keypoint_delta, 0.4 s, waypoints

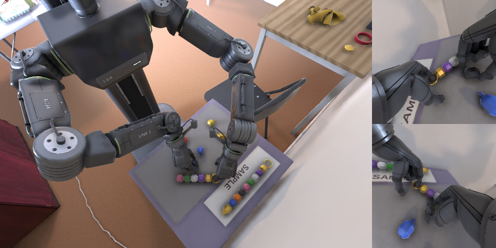R -33 689 185, 34 94 2, 5 1 -100, 13, tips 13 21 104, 13 56 105, 6 37 62, -8 33 55, -18 33 50. L 48 693 156, -23 97 10, 18 -5 98, 26, tips 13 -12 105, 13 -66 106, 5 -37 62, -9 -34 55, -18 -33 50. Base. Camera 711, -8 89 45, 100 9 0

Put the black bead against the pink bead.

R452470450484500517498500548t501514496i502486497m500500496r500500496l501500497 L499500501502500503502500494t500500500i501500500m500500499r500499500l500500500 B500501500
